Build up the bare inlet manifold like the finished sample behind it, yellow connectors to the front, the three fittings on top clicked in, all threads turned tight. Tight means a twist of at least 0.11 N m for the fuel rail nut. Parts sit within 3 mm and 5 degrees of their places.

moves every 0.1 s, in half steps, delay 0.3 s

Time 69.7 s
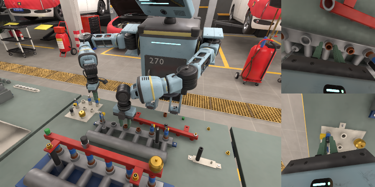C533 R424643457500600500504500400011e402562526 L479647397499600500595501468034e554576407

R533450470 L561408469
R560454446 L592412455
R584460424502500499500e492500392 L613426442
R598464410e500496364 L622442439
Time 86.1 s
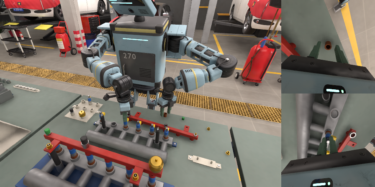C533 R480636398500600500479500598011e428569454 L540654431500600500585500552046e612573435

hold
R500498500 L500498500
R500484500
R500468500500500500512
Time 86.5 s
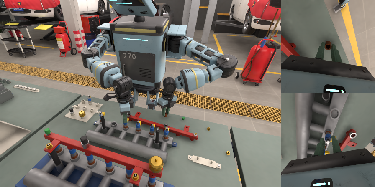C533 R480637398500600500479500598024e428569454 L540654431500600500585500552021e612573435

R492456507500496500500
R481456518500492500500
R457470538501482502500e431476510 L498486501
R430488562501468502500e399482523 L495468498500496500500
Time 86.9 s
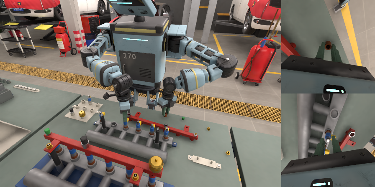C533 R480633397500600500479500598029e428567454 L540654431500600500585500552021e612573435

R409500581502456499500e378490540 L477444492502476499500
R399498592502446499500 L452424482502452499500
R394502596503442501500 L423424474502430499500
R394502596503440501500 L398436465499414498500e408490435
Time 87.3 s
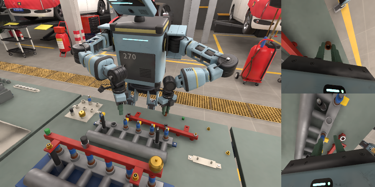C533 R471627406499600500466500594036e413563456 L540651431500600500585500553021e613572435

R396502595502440499500 L382452458499406498500e388494435
R395502598502440499500 L377466456500404500500e383500443
R395500598501440502500 L377480456500402500500e382506456
R396502597503442501500 L378494458500404500500e382512467
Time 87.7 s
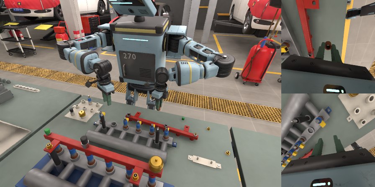C533 R449627425500600500431500572036e387561470 L524636425500600500550500586021e600569425

R399508592503446501500 L377498456500404500500e382510478
R403524588503452501500 L378502458500404500500
R426544568500464500500 L380504457498404501500
R451564545500478500500 L386510457498404501500
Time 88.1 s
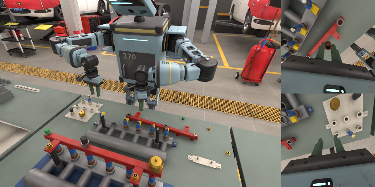C533 R427626446500600499407500536036e367560493 L498630416501600500481500598021e574570415

R475562523503488501500e494516524 L409526465498416501500
R491542506 L434538474498434501500
R499520498 L463540482498458501500
L488536492498482501500
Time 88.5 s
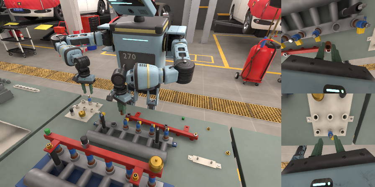C533 R411635461500600500400500509036e358563515 L472631408501600501421500562021e548572415

L499522498
R502500499
hold
hold
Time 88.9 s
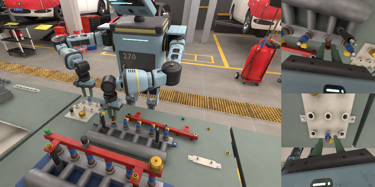C533 R410641462500600501400500507036e358565515 L462639404500600500405500532021e537577417

hold
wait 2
R501504502 L500506494
R501510502 L500512489
R501512502 L499518492
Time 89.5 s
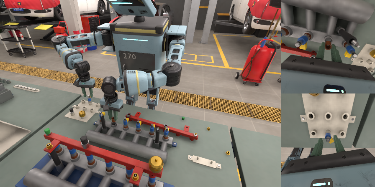C533 R410641462500600500400499507036e358565515 L462640404500600500405500532021e538577418

R500508500 L499522498
L500526500
L500526500
L500518500
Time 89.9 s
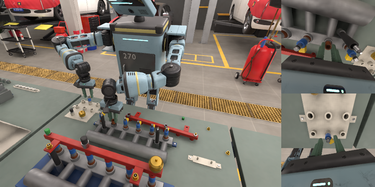C533 R410643462500600500400500507036e358565514 L462643402500600500405500532021e537578418

hold
hold
R500502500499500498464 L500504500500500500513
hold
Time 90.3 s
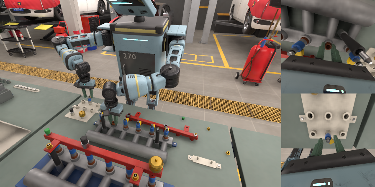C533 R410643462500600500400500507036e358566514 L462647403500600500405500532021e536580419

hold
hold
hold
hold
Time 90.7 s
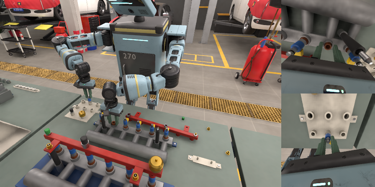C533 R410644462500600500400500507012e358566515 L462647403500600500405500532034e536581419

R499496498 L501500497
R500480500 L501484497
R502462499 L506462498500496500512
R509438490500502500500 L522428500500484500500
R522420479500506500500 L548404501500466500500
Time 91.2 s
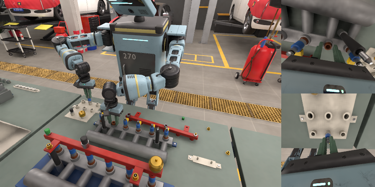C533 R410643462500600500400500507011e358566515 L462647403500600500405500532034e536581419

R544420454500512500500 L582396500502444499500
R565434431501516502500e535468404 L610410500502426499500
R582452414501522502500e552472382 L629440499502418499500
R589466405500530500500e565482382 L636470500503416501500
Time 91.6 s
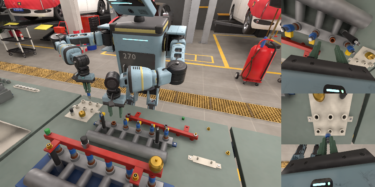C533 R413629459500600499401500510011e358561514 L469630403500600499401500515046e543574416

R590482402499536498500e574494387 L636500502502414499500
R590492402497538499500e582498397 L634518503502414499500
R591498404498538501500e590502406 L628548503504418499500
R590500402498536501500e598502416 L617562501502424499500
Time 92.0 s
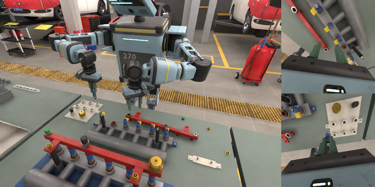C533 R430619440500600501404500529011e368556491 L496619402499600499410499456046e569569414

R588506403499530498500e602508425 L586558500502442499500
R581514410499524498500e600512437 L552540501502462499500
R562526428497518499500 L522520502501482497500
R542538449498512501500 L506506500499494498500
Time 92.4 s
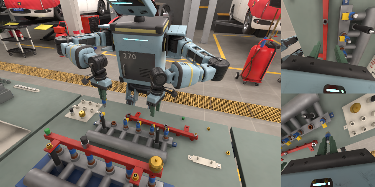C533 R450619419499600501416499554011e388556469 L523629403500600500450500414046e594572423

R521540472498506501500
R506534489
R499520498
hold
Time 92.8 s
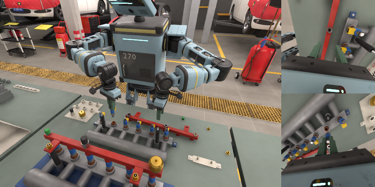C533 R463625405500600501423499564011e407560459 L527633403500600500461500408046e600574426

hold
hold
hold
hold
hold
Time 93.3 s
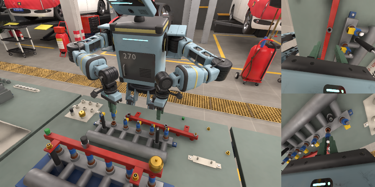C533 R463628404500600500423500564011e408562458 L527633403500600500461500408046e600574426

hold
R497506497
R495512493
R496520495
R499524498
R500530500
R500532500
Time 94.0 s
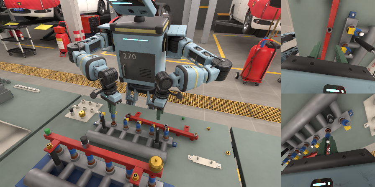C533 R462630404500600500423500564011e408563458 L527633403500600500461500408046e600574426

R500524500
hold
R500502500500502500500
hold
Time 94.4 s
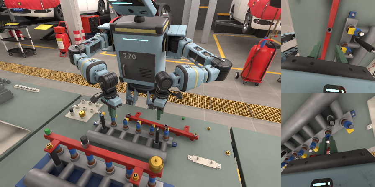C533 R462636404500600500423500564011e409567458 L527633403500600500461500408046e600574426

hold
hold
R500504500500500500513
hold
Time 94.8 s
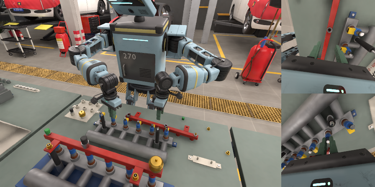C533 R462637404500600500423500564011e409567458 L527633403500600500461500408046e600574426

hold
hold
R501490502 L501508502
R500476500 L499522503
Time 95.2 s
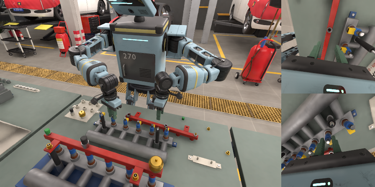C533 R462637404500600500424500564024e409567458 L527633403500600500461500408046e600574426

R496462500500498500504 L500544504
R490454502e486468503 L500566504
R468454506500492500500 L500570504
R439458509500484500500 L499550503
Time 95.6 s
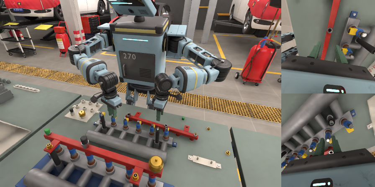C533 R462634404500600500423500564024e409566458 L527636403500600500461500408046e600575426

R409464515500476500500 L500526500
R384470518500468500500 L500510500
R371476521502460499500e416482555
R369480522502456499500e422484559
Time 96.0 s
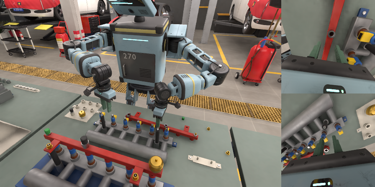C533 R453624405500600499418500557028e402560461 L527648404500600500461500408046e599580427

R371486521500454500500e429490560 L500500500
R371494521501454502500e437498559
R374496520501458502500e447500556
R384496518500466500500e456500552
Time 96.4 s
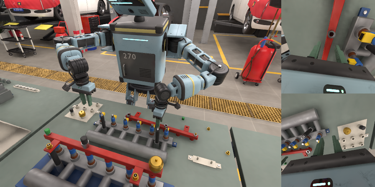C533 R425619409500600500405500531028e385557472 L527649403500600500461500408046e599581427

R407500515500474500500e469500540
R437500510500484500500
R465502505501492502500
hold
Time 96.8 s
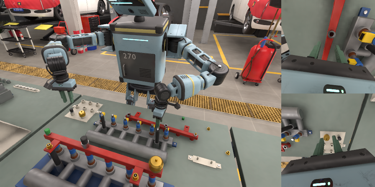C533 R399618414500600500400500503028e373557485 L527649403500600500461500408046e599581427

hold
R500500500500500500500
hold
hold
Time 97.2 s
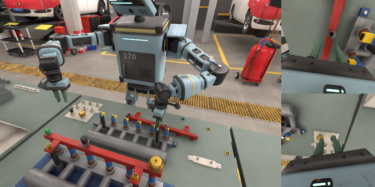C533 R393619415500600500400500497028e370557488 L527649404500600500461500408046e599581427

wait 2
L500508500
L500516500
L501520502
L500518500
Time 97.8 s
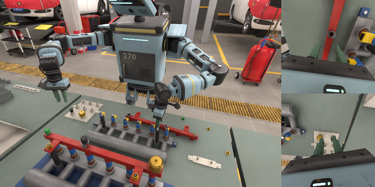C533 R393619415500600500400500497028e370557488 L527649404500600500461500408046e599581427

L500514500
L500510500501500502460
L500504500500500500460
L500502500500500500461
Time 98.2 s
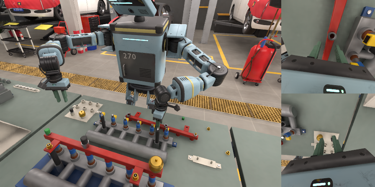C533 R393619415500600500400500497028e370557488 L527653404500600500461500408046e598582427

hold
L500498500
L500482500e503486497
L498460501500504500500e506476493
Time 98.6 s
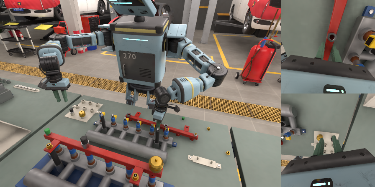C533 R393619415500600500400500497028e370557488 L527654403500600500461500408022e598583427

L495424498498518501500
L493398498500534500500
L487384494500552500500
L483390494500564500500
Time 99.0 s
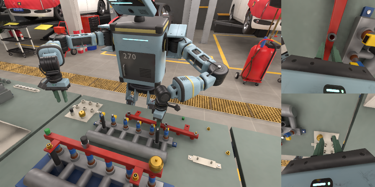C533 R393619414500600500400500497028e370557488 L527650404500600500460500409022e599580427

L478406494500570500500
L474420493500572500500
L468438491500572500500e469470482
L461452489498570501500e465474482
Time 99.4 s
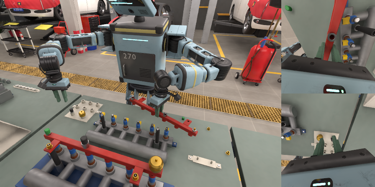C533 R393618415500600500400500497028e370557488 L525628403500600500429500429022e598571424

L459470488498570501500e462484481
L460484490500570500500e460492481
L459492488498570501500e461496483
L457494489496570501500e461496488
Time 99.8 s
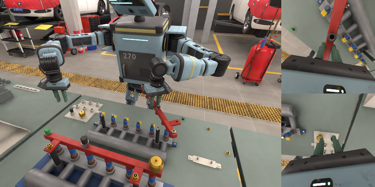C533 R393618415500600500400500497028e370557488 L518614401500600500403500477022e592565421

L458500491498570501500e459500488
L457498489500572500500e459498488
L459498488500572500500e459498488
L460498490498570501500e460496490
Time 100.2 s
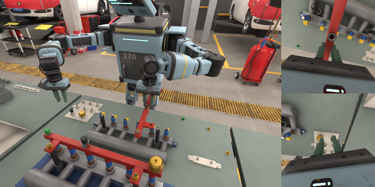C533 R393619415500600500400500497028e370557488 L509612399500600500405500530022e583564417

L460496490498570501500e462496491
L462496491498572501500e461496494
L467498492500572500500e465496494
L469496493498570501500e471494497
